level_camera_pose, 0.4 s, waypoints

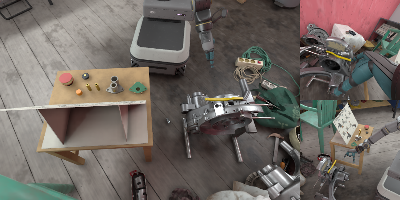R 258 552 508, 43 90 -9, -20 0 -98, 61, tips 13 -11 103, 13 89 104, 5 37 63. Base. Camera 1099, -1 88 48, 100 1 0
R564638377543590491480500402061t500500500i500500500m500500500 B500500500

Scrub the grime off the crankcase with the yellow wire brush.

Ri501500500 B608509571
